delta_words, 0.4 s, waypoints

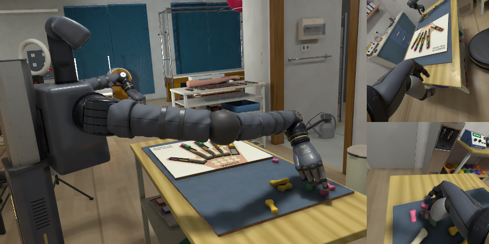R 395 419 824, 36 93 -9, -25 0 -97, 19, tips 15 23 124, 15 71 125, 7 43 74, -10 40 66, -22 39 59. L -278 301 1583, 0 100 0, -79 0 61, 20, tips 15 -23 125, 15 -71 126, 7 -44 74, -10 -41 66, -21 -39 60. Base. Camera 463, -2 23 97, 100 8 0

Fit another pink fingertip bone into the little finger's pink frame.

R left 1 down 7 away 1 ccw 1 close 4t500505500i500495500m500500500r500500500l501500500 L right 0 close 1t500500500i499499500m500500500r500500500l500500500 B500500500
